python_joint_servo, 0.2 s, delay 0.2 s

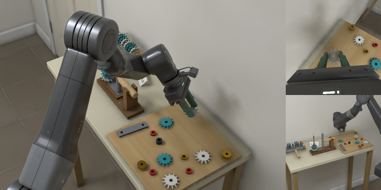R joints -9 52 79 -44 51 -72, 678 -75 85, 18 -51 -84, -94 -33 0, 37. Torso joints 492. Camera -207 -527 1102, 58 43 -70, 59 -80 0
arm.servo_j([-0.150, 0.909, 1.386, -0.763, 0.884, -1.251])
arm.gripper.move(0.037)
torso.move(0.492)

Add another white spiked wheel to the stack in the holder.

arm.servo_j([-0.292, 0.851, 1.314, -0.679, 1.049, -1.265])
arm.gripper.move(0.027)
